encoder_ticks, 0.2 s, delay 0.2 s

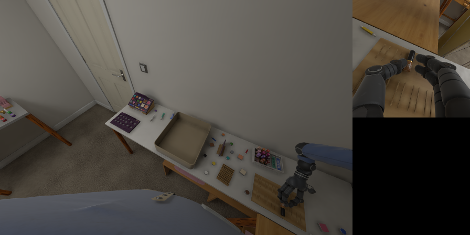R joints 76 52 -133 73 -80 31 3, 421 -613 62, -75 14 -65, -4 97 26, 20, tips 0 -22 177, 15 20 178, -15 20 178. Torso joints 937. Base. Camera 130 15 969, 61 22 -76, 33 -95 -1
2909,2640,537,2876,1134,2404,2081,20,0,-22,177,15,20,178,-15,20,178,937,0,0,2048

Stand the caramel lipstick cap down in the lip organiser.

2886,2626,538,2852,1146,2406,2072,19,0,-21,177,15,20,178,-15,20,178,937,0,0,2048
